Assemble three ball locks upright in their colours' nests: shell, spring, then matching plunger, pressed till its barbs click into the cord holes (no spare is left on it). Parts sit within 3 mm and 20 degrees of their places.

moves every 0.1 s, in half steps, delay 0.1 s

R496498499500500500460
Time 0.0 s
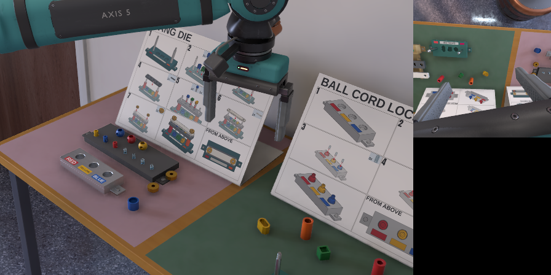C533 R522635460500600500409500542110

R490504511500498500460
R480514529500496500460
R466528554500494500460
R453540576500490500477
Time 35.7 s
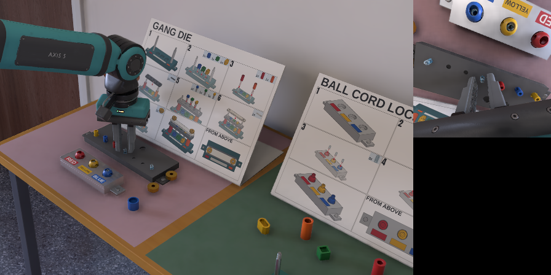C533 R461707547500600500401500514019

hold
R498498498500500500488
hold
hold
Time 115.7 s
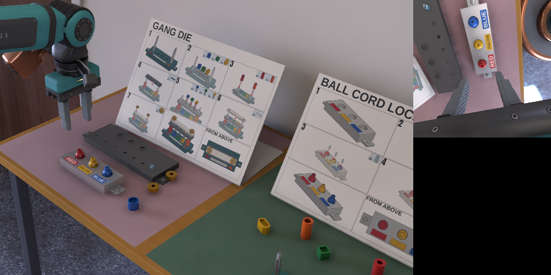C533 R436686539500600500435500424046

done
